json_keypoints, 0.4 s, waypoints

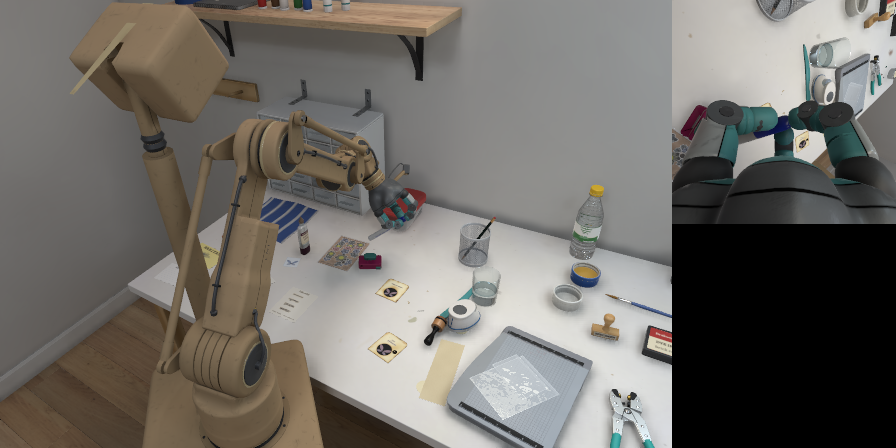R 485 423 173, 49 -35 -80, -13 -94 33, 14, tips 0 -19 109, 14 8 110, -15 8 110. Camera 148 -618 917, 12 82 -56, 98 -20 -8
{"arm": {"points": [426.7, 464.3, 269.2, 487.7, 438.5, 167.7, 483.2, 406.6, 178.8], "thumb": [0.0, -18.7, 108.7], "index": [14.4, 8.3, 109.6], "middle": [-14.7, 8.5, 110.2]}}

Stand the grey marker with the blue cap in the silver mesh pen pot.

{"arm": {"points": [502.8, 475.4, 278.7, 584.8, 432.7, 201.6, 581.6, 414.8, 210.7], "thumb": [0.0, -15.8, 106.3], "index": [11.7, 6.5, 107.6], "middle": [-11.0, 5.2, 106.6]}}
